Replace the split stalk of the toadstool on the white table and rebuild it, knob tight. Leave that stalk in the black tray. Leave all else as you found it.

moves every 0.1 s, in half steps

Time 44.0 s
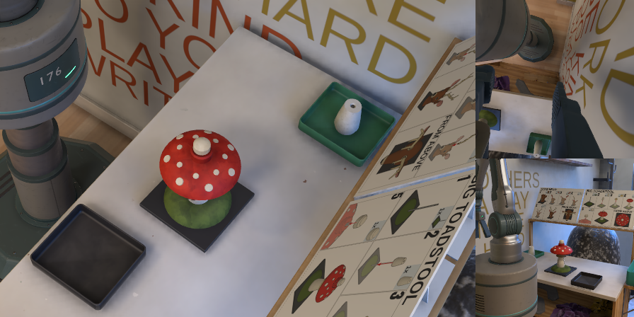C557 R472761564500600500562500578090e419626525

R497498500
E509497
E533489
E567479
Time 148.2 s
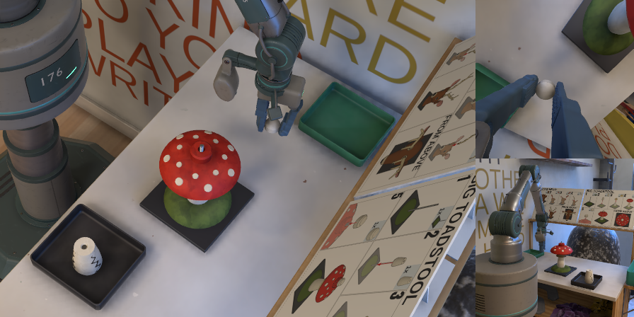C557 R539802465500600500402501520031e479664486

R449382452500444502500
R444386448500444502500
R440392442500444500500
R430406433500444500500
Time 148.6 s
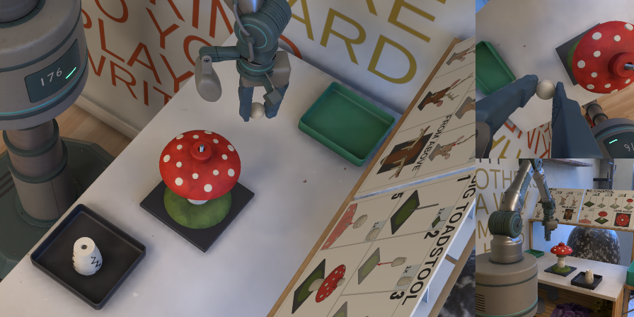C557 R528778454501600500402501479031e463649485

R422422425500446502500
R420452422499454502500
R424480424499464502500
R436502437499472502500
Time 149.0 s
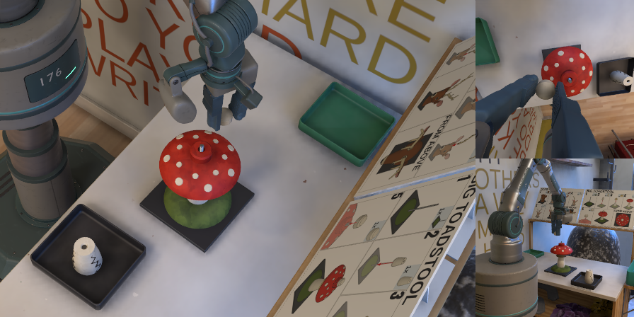C557 R512767438500600501415501447031e450642480

R452512452499480502500
R470520473497488501500
R485524487
R494516498
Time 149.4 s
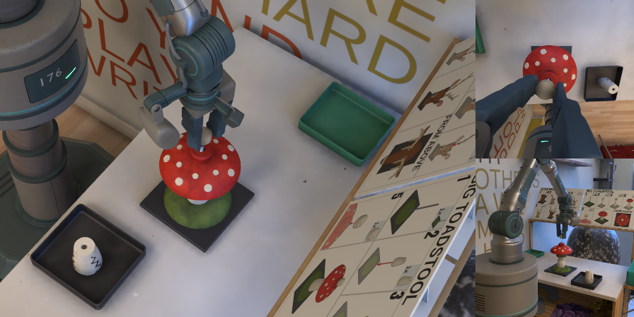C557 R505771430500600500421500439031e449643476

R497508500500500500500
hold
hold
hold
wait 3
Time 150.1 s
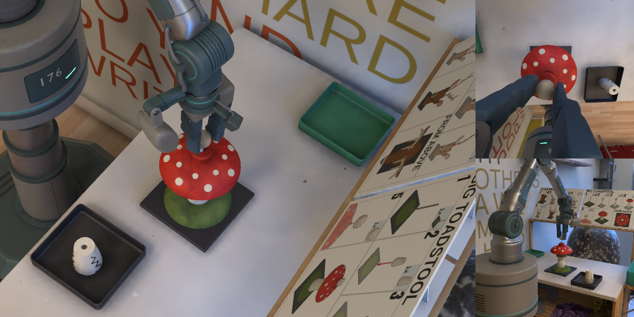C557 R505773430500600500421500439031e449644476

hold
R500498503
hold
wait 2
R498508503
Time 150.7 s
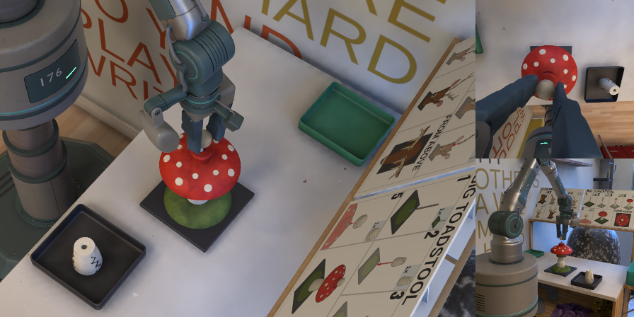C557 R505773430500600500421500439031e449644476

R498518503
R499520502
R499516502
hold
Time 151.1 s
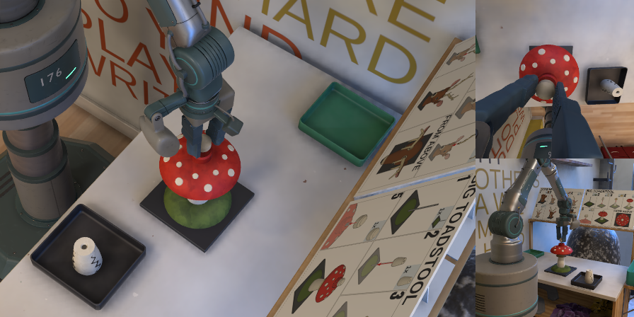C557 R505777431500600500421500439031e451645474

hold
hold
R499498502
hold
R499502502
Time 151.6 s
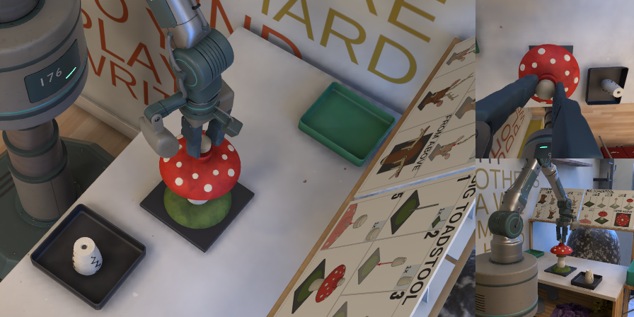C557 R505777431500600500421500439031e451645474

R499506502
hold
hold
R495502506500548500500
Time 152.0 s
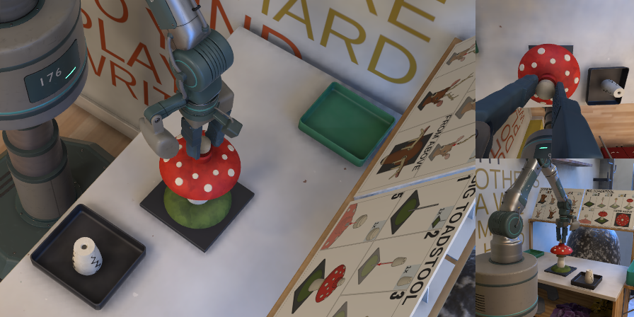C557 R505778431500600500421500439031e452646474

R493502512500598500500
R496502516500622500500
R498502518500622500500
R503502518502622500500
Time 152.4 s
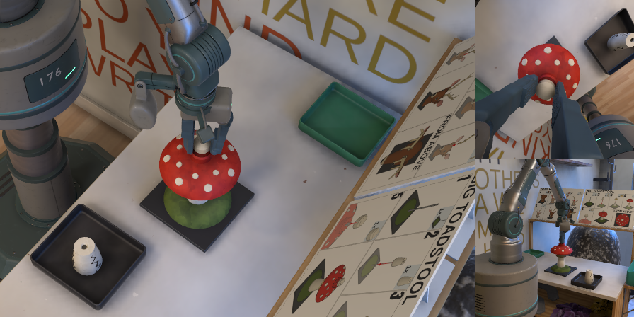C557 R504778434500600499401500514031e451645476

R505502518502622500500
R508502516502622499500
R511502512503622501500
R513502509503622500500
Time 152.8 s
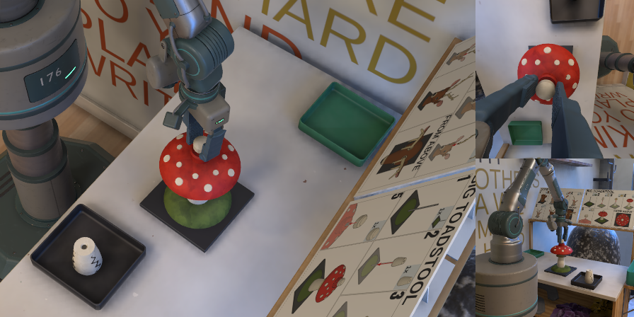C557 R505778437500600500449500586031e452645477

R515500506500622500500
R516500503500622500500
R516500499500622498500
R515500494500622498500
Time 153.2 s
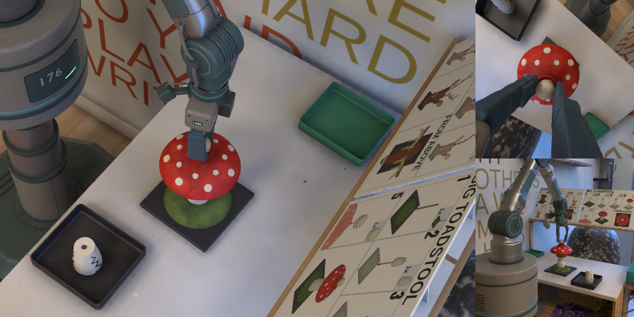C557 R509778437499600500535501594031e454646477

R513500491499622498500
R511500488499622498500
R508500486499622499500
R505500484498622499500
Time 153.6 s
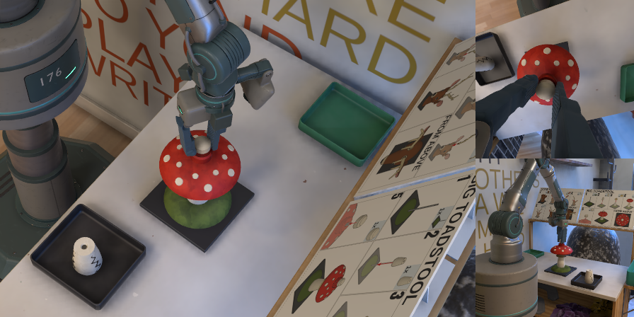C557 R511778435499600500595500531031e455647476

R501500484498622499500
R497500484498624500500
R494500485498624500500
R490500487498622501500
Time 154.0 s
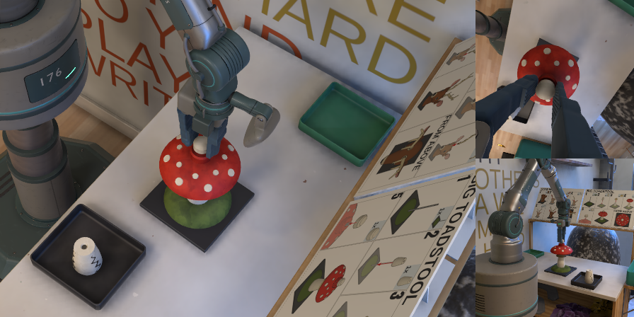C557 R511778432500600501583500444031e455648474

R488500489498622501500
R486500492499622501500
R482500494499622502500
R482500498499622502500
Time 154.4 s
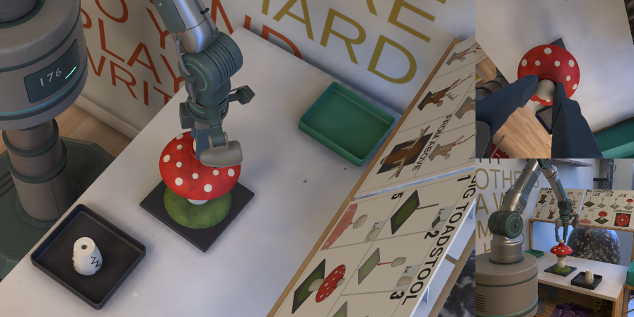C557 R508778430501600500509500400031e453647473

R484500503500614502500
R488500504500572502500
R494500502501528502500
hold
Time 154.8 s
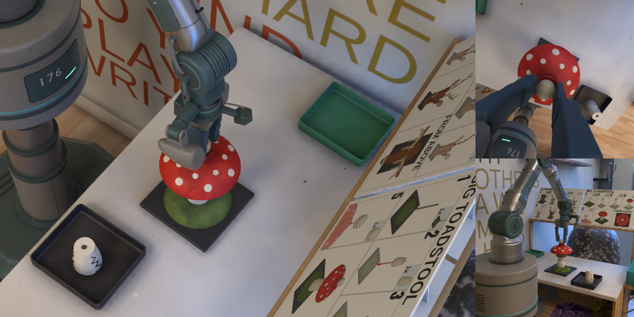C557 R506779430500600500456500410031e453647473

hold
R498500501500500500511
hold
hold
hold
